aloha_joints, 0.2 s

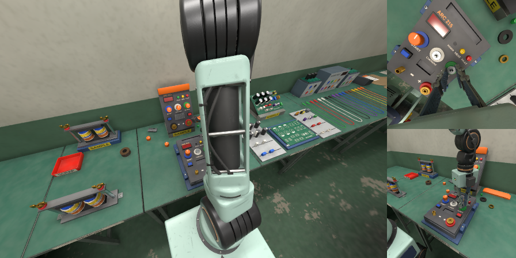R joints -4 20 -28 129 17 34 85, 369 -130 95, 0 1 -100, 85 -52 0, 23. Torso joints 324. Base. Camera -5 105 681, 64 -26 -72, -37 -93 0
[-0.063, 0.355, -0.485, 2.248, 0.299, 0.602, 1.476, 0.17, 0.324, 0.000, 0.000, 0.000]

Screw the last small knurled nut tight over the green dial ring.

[-0.166, 0.386, -0.604, 2.241, 0.374, 0.624, 1.888, 0.07, 0.324, 0.000, 0.000, 0.000]
